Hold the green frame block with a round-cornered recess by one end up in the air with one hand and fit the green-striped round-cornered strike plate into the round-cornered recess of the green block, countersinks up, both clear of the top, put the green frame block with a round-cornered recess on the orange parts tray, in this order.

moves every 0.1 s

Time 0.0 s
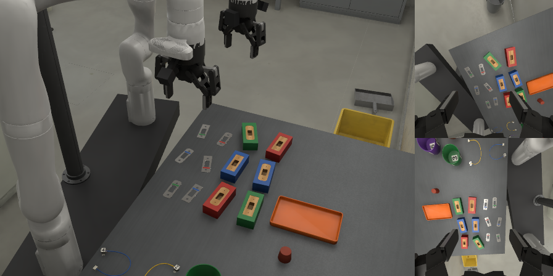C539 R489642456500600500410500544085e417576426 L522652531500600496572497431085e457577577

R500500500500500500460 L500500500500500500477
R498504501500503500460 L502503500500496500500
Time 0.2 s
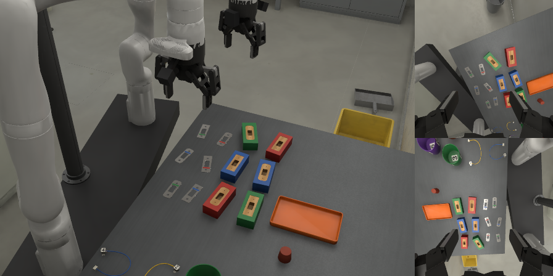C539 R489642456500600500411500545085e417576426 L522652531500600496573497432085e457577577

R495509503499506500460 L504508501501491499500
R494512505499511500500 L505511501502484499500
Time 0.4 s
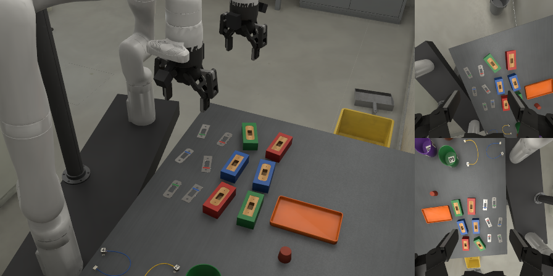C539 R487645457500600499414500551083e417576425 L523654531501600498579498439074e457577577

R494514505499518501500 L504511501502478499500e498500493
R494514504499522501460 L504510501502475499500e496500489
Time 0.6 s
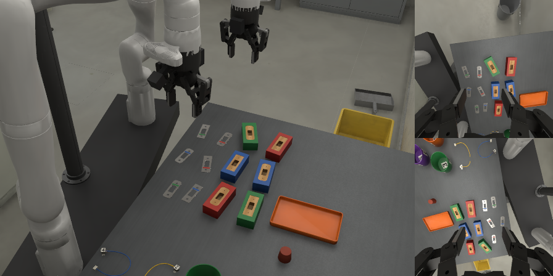C539 R486648458499600499423500564057e416576425 L524657531502600499589498454062e457577575

R494513504498522502470 L504509502502474499500e497501489
R495511503498523502500 L503508501502473499500e498501488
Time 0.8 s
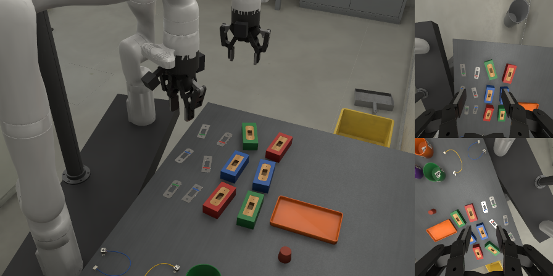C539 R485650459498600498432500573045e417576426 L525658532502600501595498469062e457577573

R496512503499523502500 L503509501503473499500e498502485
R496511503499523502500 L503508500503473500500e499502483
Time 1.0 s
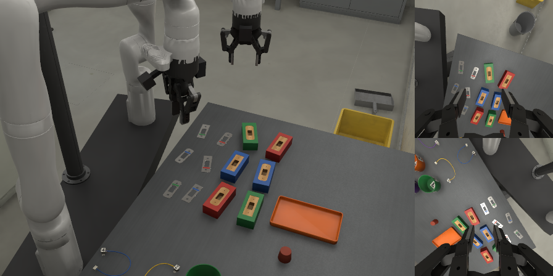C539 R484653460495600497450500587035e417576426 L526661532502600504600498495062e456578570

R497510503499523502500 L503508501502474500500e501503484
R496510503499523502500 L502507501502474500500
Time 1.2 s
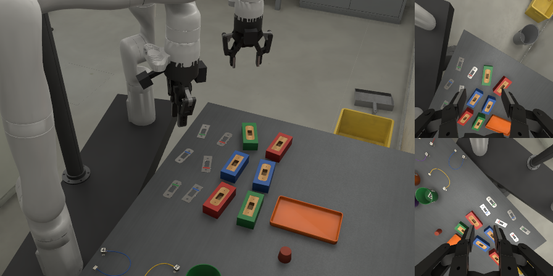C539 R483656460493600497467500594035e418576427 L526662532501600506599498516062e457578566

R496510503500523502500 L501507500503474500500
R497511503500523502500 L503508501503473501500
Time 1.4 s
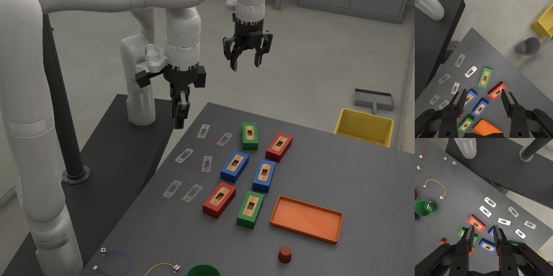C539 R482658461491600499485500599035e419576427 L527664532499600508593498536062e458579563

R497511502500524502500 L503508501502472501500
R497510502500524502500 L502509502502472501500
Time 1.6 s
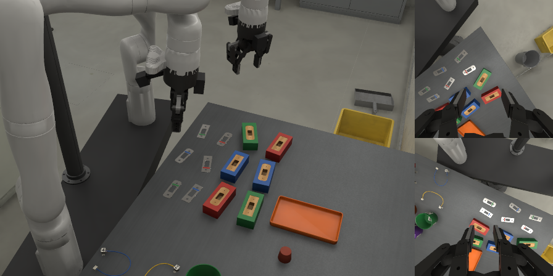C539 R481660462489599500504500600035e419576427 L527666533496600509583498556062e460580561

R497511502500525502500 L501508500502471502500
R497512502500525502500 L502508500502470502500
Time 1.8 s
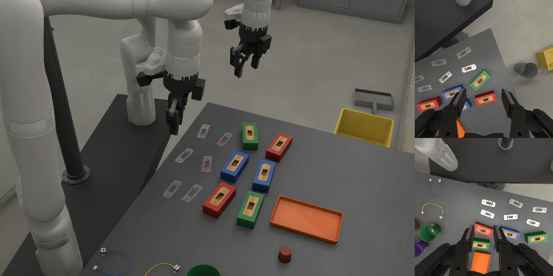C539 R481663462488599502523500597034e419576428 L528668533492599509568498573062e462581558

R496512503501526502500 L502509500502470502500e509506485
R496512503502527502500 L501510501501469503500e509507485
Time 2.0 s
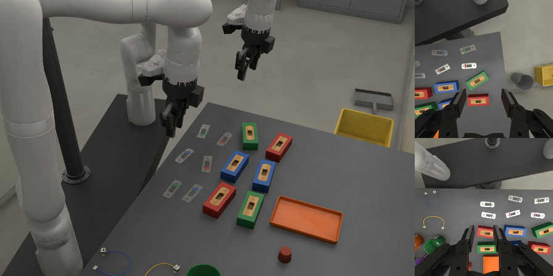C539 R480666463487599506543500591035e419576427 L528670533489599508549498587062e464582555

R497513502502528502500 L502510500501468503500
R497514503502528502500 L503510501501468503500
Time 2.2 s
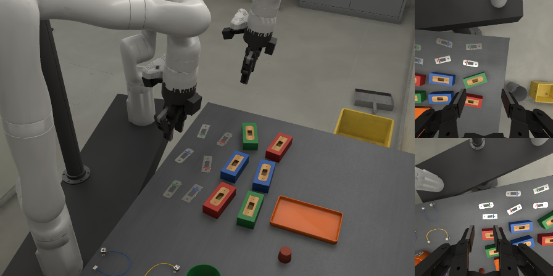C539 R479669463487599510561500579035e418576427 L528672533485599506525498597062e466584552

R497514503502528502500 L502511500500467503500
R498514502502528502500 L501511501500467503500
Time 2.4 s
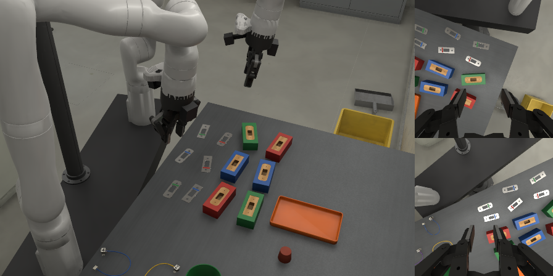C539 R479672464488598514577500563035e417576426 L529675533481598501500498600062e468585550

R497515503502528501500 L502511500499467503500
R497517503503529501500 L502512500499467503500
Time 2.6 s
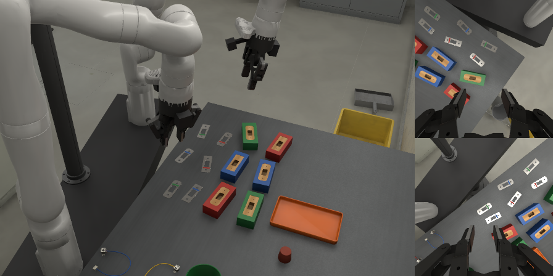C539 R478675464490598517587501550035e415576425 L529676532480598497480499598062e469586550

R497517503503528500500 L502512501498467503500
R498518501503528500500 L502512499498467502500e499500499
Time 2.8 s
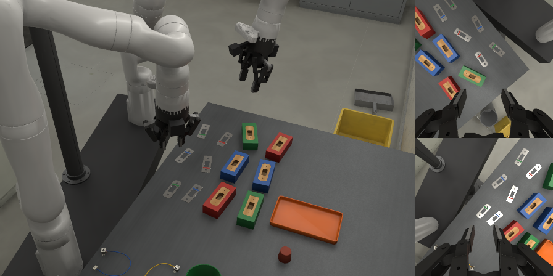C539 R478679465493598521596500529035e413575424 L529679533479597491456499590062e470586550

R498519503503527500500 L503512500498468502500e497500498
R498520502502527500500 L502514499498469502500
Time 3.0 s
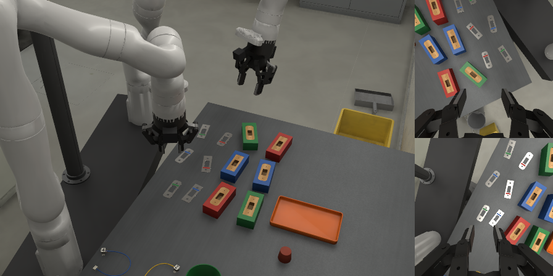C539 R477684465498597524600500508035e411575423 L530682532480597484435499576062e470586549

R497522503502526499500 L503515501498469501500
R497525502503525499500 L502515499497469501500
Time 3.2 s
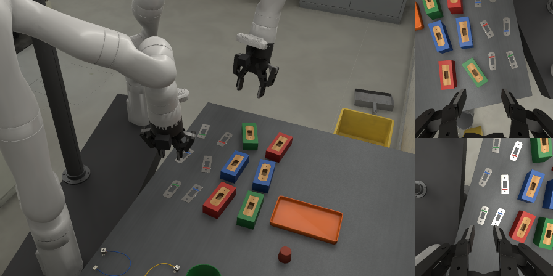C539 R476690466504596526598500482035e409575422 L531686533485596477415499552062e469586549

R497530502503522499500 L502519500497468500500
R497535501502520499500 L503524500497467500500
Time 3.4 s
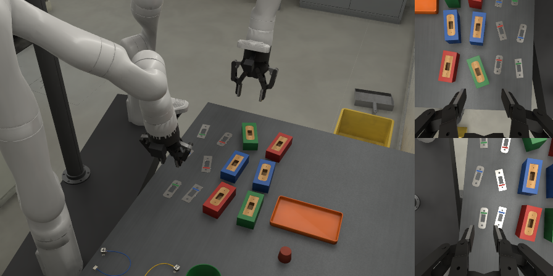C539 R476698467509596527594501466035e409575422 L531691532491595472404499529062e467585550

R497537501501515499500 L503528500497471500500e494500495
R498537502500508498500 L503534500498479499500e501505489
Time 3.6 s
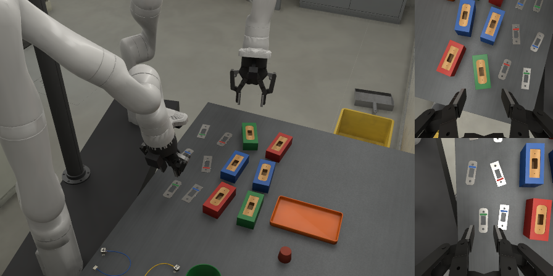C539 R476704467511596527591501458035e412575423 L532696532495595469401499512062e466585549

R498533501 L502535501499488499500
R499525500 L501528501500495499500
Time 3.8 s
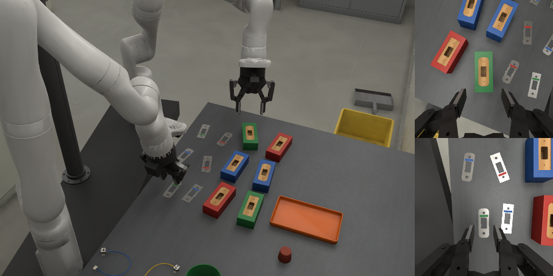C539 R475713467513596526590500455035e417576426 L533705533499595467400500501062e468587546

R500517499 L500520501
R500511500500500500500 L499513500
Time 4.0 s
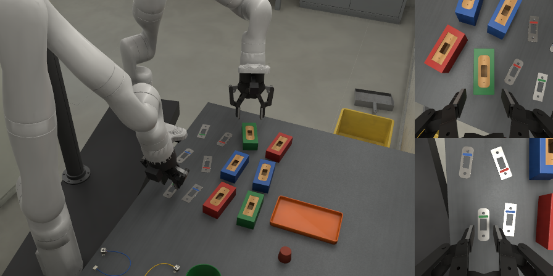C539 R475716467513596526590500456035e421576428 L532710533500595468400500501062e470588544

R499506500 L500506501
R500503500 L500503500
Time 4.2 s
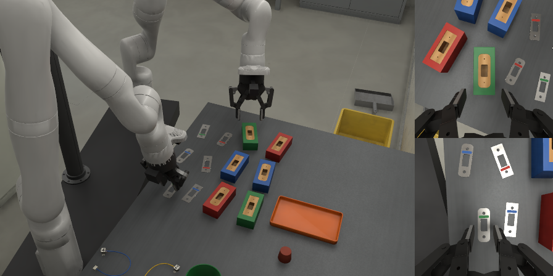C539 R475717467513596526589500455035e422576429 L533710533500595468400500501062e471588544

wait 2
L500500500
hold
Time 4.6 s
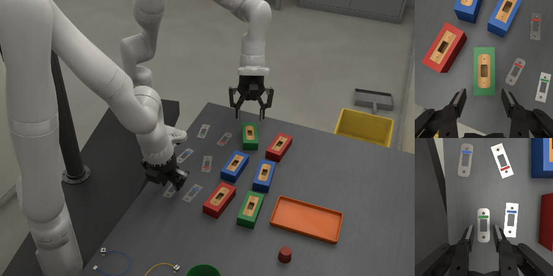C539 R475717467513596526590500455035e423577429 L533711533500595468400500501062e471589544

hold
R500502500 L500505500
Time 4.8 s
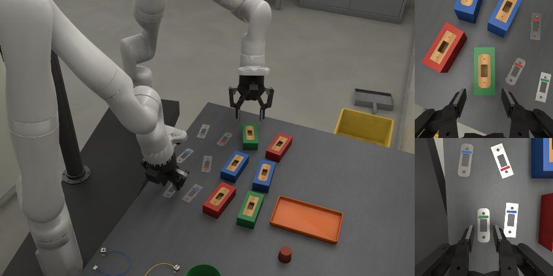C539 R475717467513596526590500455035e423577429 L533711533500595468400500501062e471589544

R500504501500499500500e504501506 L499511500
R500506500 L499515500
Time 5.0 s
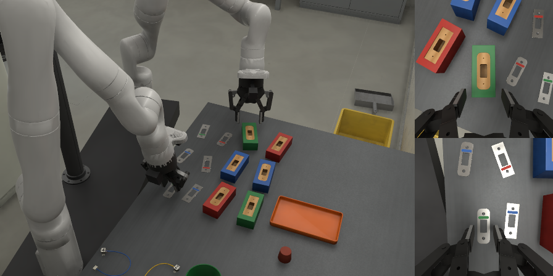C539 R475718467513596526590500456035e424577430 L532714532500595468400500501062e472589543

R500506500 L500514499
R500505500 L500512500
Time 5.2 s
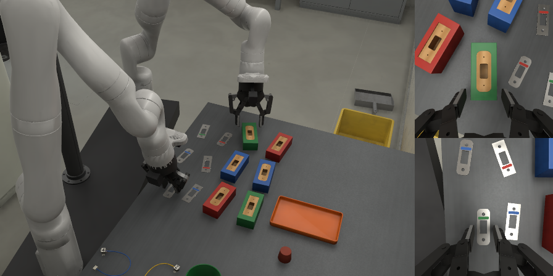C539 R475720467513596526590500456035e425577431 L532717532500595468400500501062e474591542

R500503500 L499509500
R500502500 L500506500
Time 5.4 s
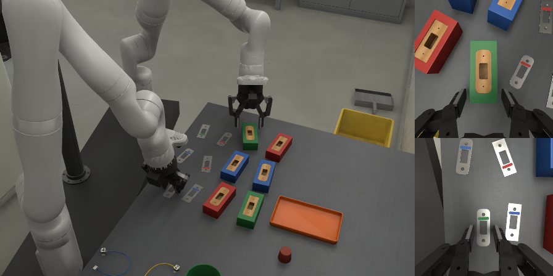C539 R475720467513596526590500456035e426577431 L532718532500595468400500501062e475591541

R500502500 L500503500
hold
L500500500
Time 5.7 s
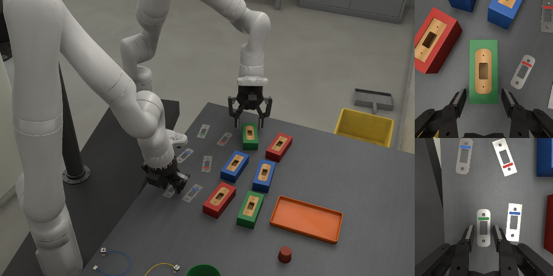C539 R475720467513596526590500456035e426577431 L532719532500595468400500501062e476592541

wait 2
R500500500500500500490 L500500500500501500460
R500500500500500500490 L500500500500501500460
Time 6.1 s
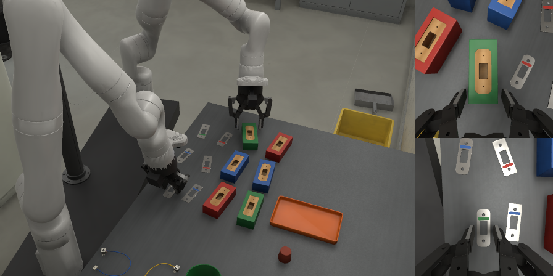C539 R475720467513596526590500456035e426577431 L532719532500595468400500502062e476592541

R500500500500500500487 L500500500500500500460
L500500500500500500460
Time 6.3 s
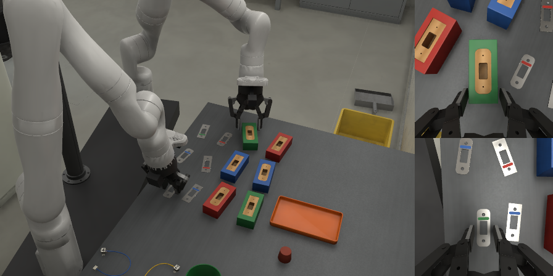C539 R475720467513596526590500456035e426577431 L532719532500595468400500502049e476592541

L500500500500500500460
L500500500500500500490
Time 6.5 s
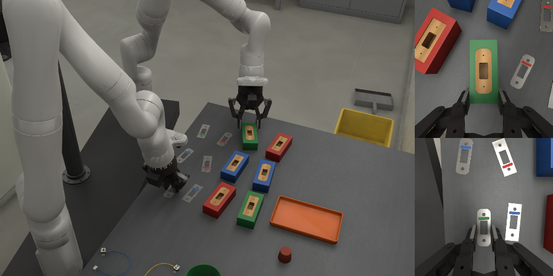C539 R475720467513596526590500456023e426577431 L532719532500595468400500502044e476592541

R500502500500500500497 L500500500500500500490
L500500500500500500490
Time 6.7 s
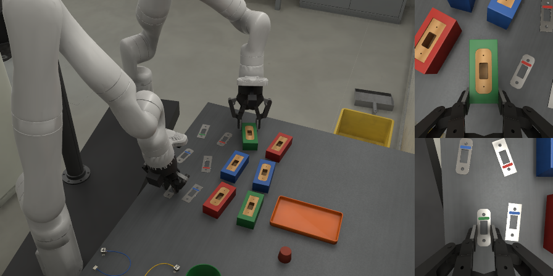C539 R475720467513596526590500456023e426577431 L532719532500595468400500502044e476592541

hold
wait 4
R500496500 L500495500
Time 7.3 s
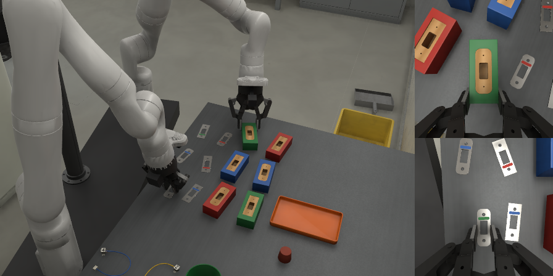C539 R475720467513596526590500456023e426577431 L532719532500595468400500502044e476592541

R501488500 L500489499
R504476501 L499479496
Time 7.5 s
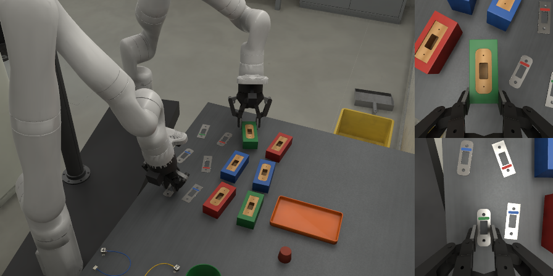C539 R476718467513596526590500456023e423577430 L532717532500595468400500502044e474591542

R506468501 L498472492
R512460501500498500500 L494467484500502501500
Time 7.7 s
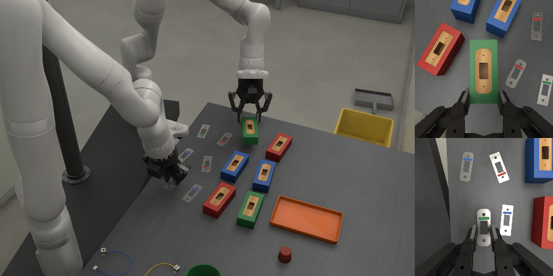C539 R477711467513596526590500456023e417576427 L532711531500595468400501502044e470588544

R519456501500496500500 L491467476500503501500e476492503
R527457502500495500500 L488471469500505500500
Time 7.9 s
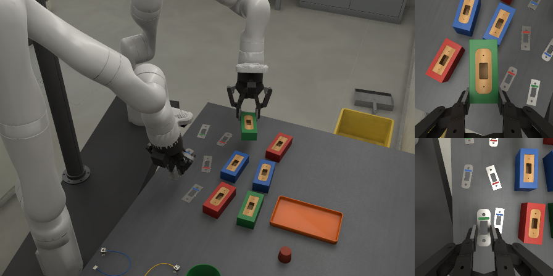C539 R481701468513595527591499459023e413575424 L530703526499595468400500504044e464586545

R532461504500494501500 L487478464501506500500
R538467507500492501500 L486484461501506500500
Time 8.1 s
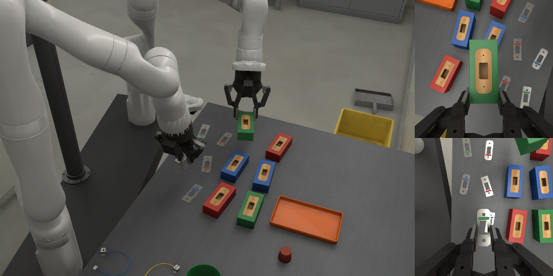C539 R485694468512595527592499462023e414576425 L528699520498595468400500507044e460585545

R542473508500491501500 L485489460500507500500
R545482512500491501500 L487494464500507500500
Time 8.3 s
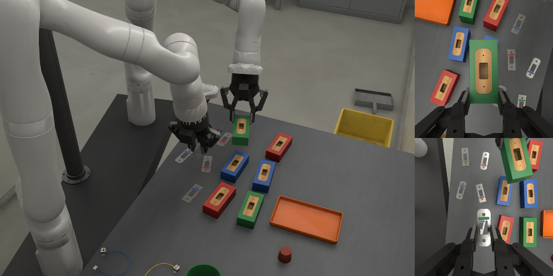C539 R496685470509596528595500470023e420576428 L524695509496595469401501513044e457585543

R546489515500492500500 L489497469500505500500
R540498518500493500500 L491499476499504500500
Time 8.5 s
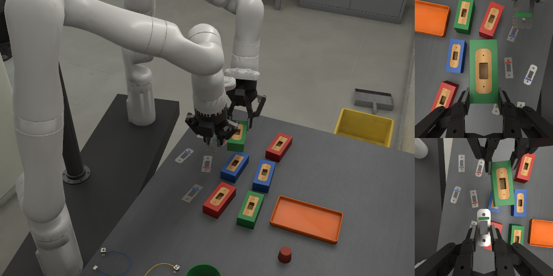C539 R506683474507596528597500475023e430578433 L522695502495595470402500517044e455586541

R531504520500495500500 L493499483499503500500
R521508519 L496499489
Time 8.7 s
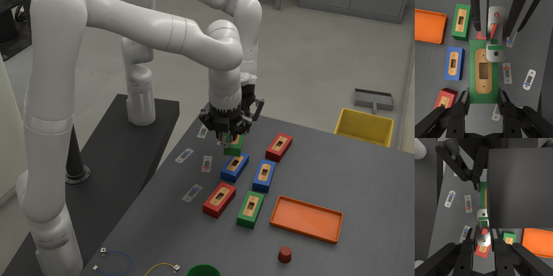C539 R513684478506596528598500479023e437580436 L520695498495595470402501520044e455586540

R512508516 L497500493500501500500
R505507511 Le499502495
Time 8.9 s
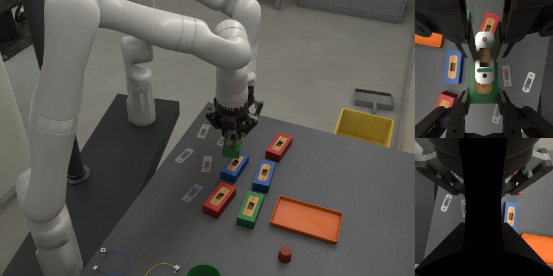C539 R516685481505596528598500480023e441582439 L519695496494595470402501520044e455587539

R502505507 L500500499
R501502503
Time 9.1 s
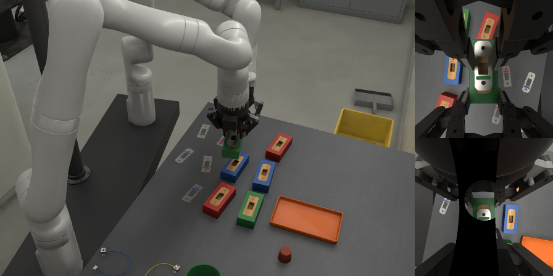C539 R517686483506596528598500480023e442582439 L519695496494595470402501521044e454587539

L500500500
R500500500
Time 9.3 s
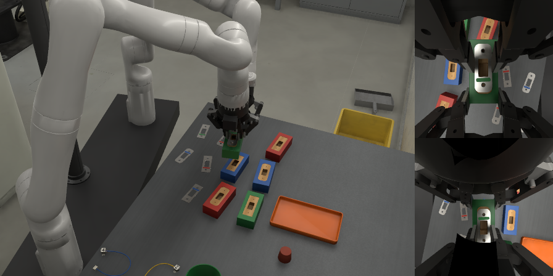C539 R517687483506596528598500480023e442582440 L519695496494595470402501521044e454587538

hold
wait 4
R500501501501500500500
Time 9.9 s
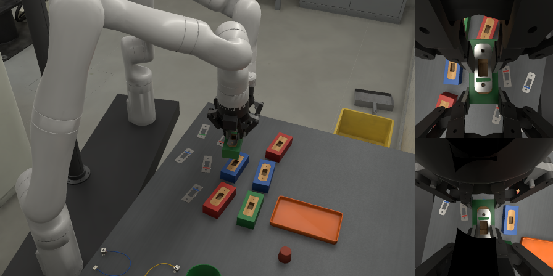C539 R517687483506596528598500480023e442582440 L519695496494595470402501521044e454587539

R500503502
R500504502501500500500
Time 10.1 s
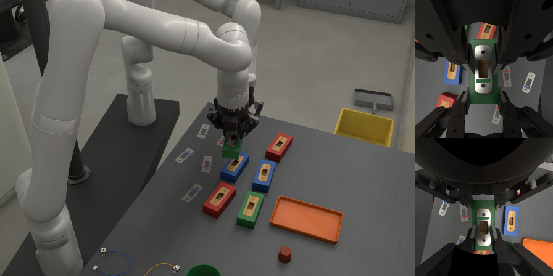C539 R517687484506595529598500480023e442582439 L519695496494595470402501521044e454587539

R501503503
R501502501501500500500
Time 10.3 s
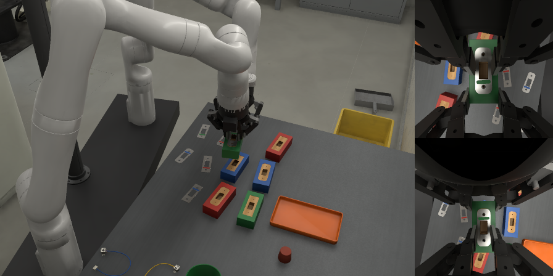C539 R517688484506595530598500480023e442582440 L519695496494595470402501521044e454587539

R500502501
hold
